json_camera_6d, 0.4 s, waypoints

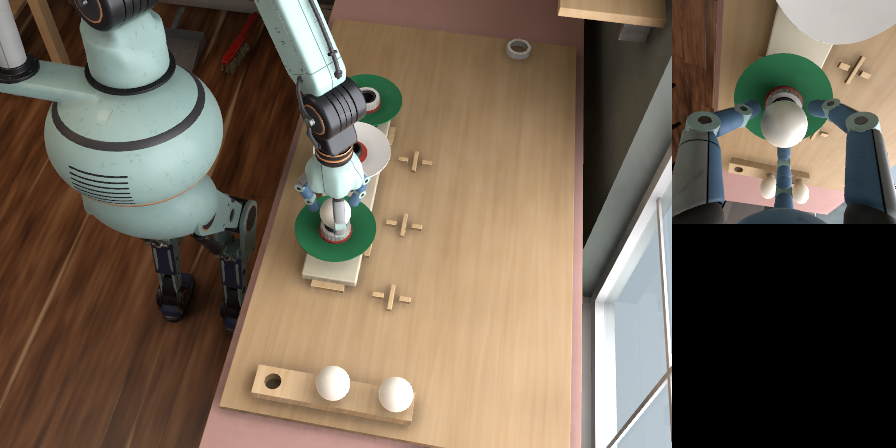R -1 -21 1311, 1 59 81, 93 30 -23, 61, tips 0 -39 147, 34 19 146, -33 19 147. Base. Camera 1187, -1 -59 -81
{"arm": {"position": [-0.001, -0.021, 1.311], "rotation": [0.374, -0.754, 0.540, 0.927, 0.295, -0.230], "gripper": 0.061, "thumb": [0.000, -0.039, 0.147], "index": [0.034, 0.019, 0.146], "middle": [-0.033, 0.019, 0.147]}, "base": [0.000, 0.000, 0.000]}

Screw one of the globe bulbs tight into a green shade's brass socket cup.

{"arm": {"position": [-0.001, -0.021, 1.311], "rotation": [0.402, -0.744, 0.533, 0.915, 0.318, -0.246], "gripper": 0.052, "thumb": [0.000, -0.033, 0.147], "index": [0.030, 0.017, 0.146], "middle": [-0.029, 0.017, 0.147]}, "base": [0.000, 0.000, 0.000]}
